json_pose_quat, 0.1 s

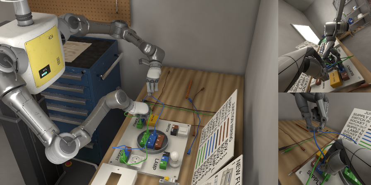R 508 163 55, -10 35 -93, 93 37 4, 2, tips 16 36 135, 17 62 136, 7 47 73, -11 45 65. L 527 238 142, 7 -33 -94, -20 92 -34, 0, tips 19 -46 123, 19 -58 124, 7 -49 68, -11 -47 60. Base. Camera 912 -895 966, -30 77 -56, 94 35 -3
{"right": {"position": [0.508, 0.163, 0.055], "rotation": [0.143, -0.547, -0.816, -0.118], "gripper": 0.002, "thumb": [0.016, 0.036, 0.135], "index": [0.017, 0.062, 0.136], "middle": [0.007, 0.047, 0.073], "ring": [-0.011, 0.045, 0.065]}, "left": {"position": [0.527, 0.238, 0.142], "rotation": [0.020, -0.106, 0.980, -0.170], "gripper": 0.000, "thumb": [0.019, -0.046, 0.123], "index": [0.019, -0.058, 0.124], "middle": [0.007, -0.049, 0.068], "ring": [-0.011, -0.047, 0.060]}, "base": [0.000, 0.000, 0.000]}

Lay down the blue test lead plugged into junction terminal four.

{"right": {"position": [0.511, 0.156, 0.066], "gripper": 0.013, "thumb": [0.015, 0.029, 0.134], "index": [0.016, 0.072, 0.135], "middle": [0.006, 0.047, 0.076], "ring": [-0.011, 0.043, 0.071]}, "left": {"position": [0.510, 0.231, 0.142], "thumb": [0.021, -0.062, 0.115], "index": [0.023, -0.044, 0.116], "middle": [0.007, -0.048, 0.068], "ring": [-0.011, -0.046, 0.061]}}
